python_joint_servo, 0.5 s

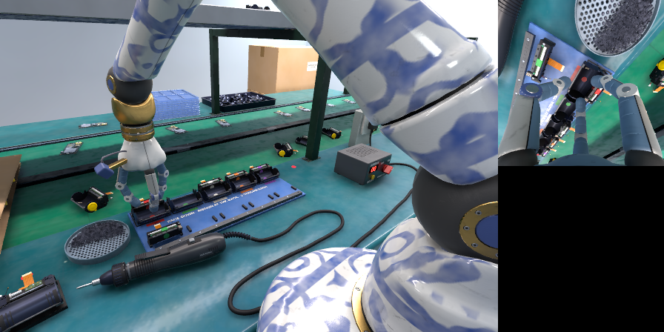R joints -20 42 -6 91 5 47 15, 560 136 65, 2 0 -100, 100 -5 2, 38, tips 0 -27 147, 24 13 148, -24 13 148. Torso joints 479. Base. Camera 41 283 399, 69 -57 -44, -63 -78 3
arm.servo_j([-0.347, 0.726, -0.109, 1.589, 0.087, 0.814, 0.260])
arm.gripper.move(0.038)
arm.move_thumb(0.000, -0.027, 0.147)
arm.move_index(0.024, 0.013, 0.148)
arm.move_middle(-0.024, 0.013, 0.148)
torso.move(0.479)
base.move(0.000, 0.000, 0.000)

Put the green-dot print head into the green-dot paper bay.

arm.servo_j([-0.418, 0.600, -0.108, 1.843, 0.081, 0.692, 0.319])
arm.move_index(0.024, 0.013, 0.147)
arm.move_middle(-0.023, 0.013, 0.146)
